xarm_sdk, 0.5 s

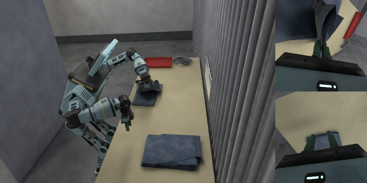R 494 -395 209, 1 0 -100, 1 100 0, 40. L 530 216 167, 1 66 -75, 3 75 66, 8. Base. Camera 854 -1343 1127, -23 81 -54, 97 21 -10
right.set_servo_cartesian([493.6, -395.0, 209.3, 180.0, 0.3, 179.5])
right.set_gripper_position(311)
left.set_servo_cartesian([529.8, 216.4, 167.3, 138.3, -0.5, 178.5])
left.set_gripper_position(62)
base.move(0.0, 0.0, 0.0)

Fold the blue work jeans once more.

right.set_servo_cartesian([493.3, -395.0, 209.6, 179.9, 0.4, 179.5])
left.set_servo_cartesian([531.3, 184.2, 132.3, 132.7, -0.3, 178.4])
left.set_gripper_position(36)
base.move(0.0, 0.2, 0.0)
